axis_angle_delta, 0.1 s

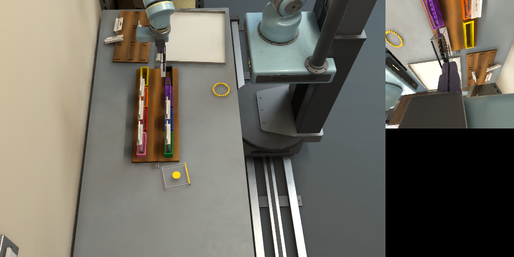R 518 234 188, 3 0 -100, 100 -1 3, 1. Base. Camera 440 1237 1281, -2 -53 -85, -100 3 0

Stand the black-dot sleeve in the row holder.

position: 0.4 -0.7 -3.7; rotation: -0.01 0.99 -0.11 0.8; gripper: 0.0
base: 0.0 0.0 0.0
